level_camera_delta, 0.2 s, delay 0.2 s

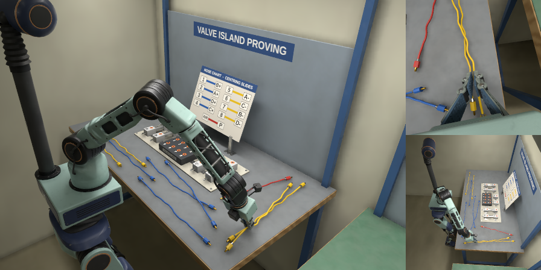R 183 856 877, 30 89 33, 74 0 -67, 5. Base. Camera 899, 1 48 88, 100 -2 0

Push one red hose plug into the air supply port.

R500511500499501501495
